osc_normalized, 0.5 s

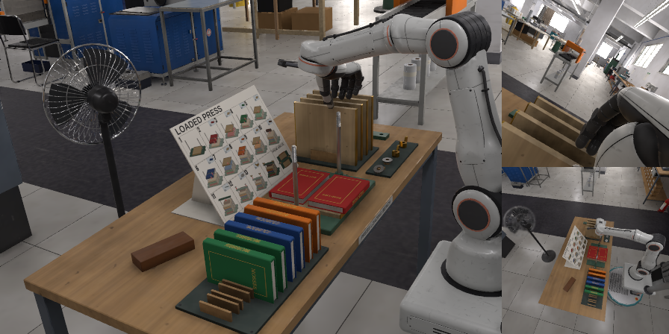R 601 -363 228, 13 -37 -92, 2 -93 38, 26, tips 22 41 176, 30 88 178, 6 89 177, -17 92 173, -39 94 155. Base. Camera -136 1120 762, 53 -74 -41, -83 -56 -8

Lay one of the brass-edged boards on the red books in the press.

[0.000, 0.000, 0.000, 0.000, 0.000, 0.000, 0.67, -0.002, 0.016, -0.003, 0.005, -0.003, -0.004, 0.005, 0.001, -0.001, 0.000, 0.000, 0.000, 0.000, 0.000, 0.000, 0.000, 0.000, 0.000]
